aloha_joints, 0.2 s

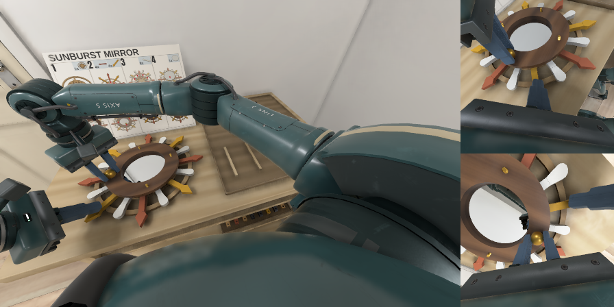R joints 90 -1 -85 64 -92 94 -141, 502 62 850, -1 1 -100, -44 90 1, 24. L joints 109 61 -123 126 -90 26 152, 422 113 836, 31 -64 -70, -95 -13 -30, 0. Torso joints 261. Base. Head -37 46. Camera 93 -49 1190, 56 -42 -72, -61 -80 0
[1.899, 1.058, -2.152, 2.198, -1.573, 0.445, 2.654, 0.00, 1.563, -0.021, -1.478, 1.119, -1.610, 1.648, -2.465, 0.22, 0.261, 0.000, 0.000, 0.000, -0.650, 0.799]

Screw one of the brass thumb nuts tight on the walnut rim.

[1.893, 1.052, -2.156, 2.194, -1.581, 0.443, 2.659, 0.00, 1.543, -0.019, -1.454, 1.126, -1.640, 1.658, -1.965, 0.13, 0.261, 0.000, 0.000, 0.000, -0.650, 0.799]
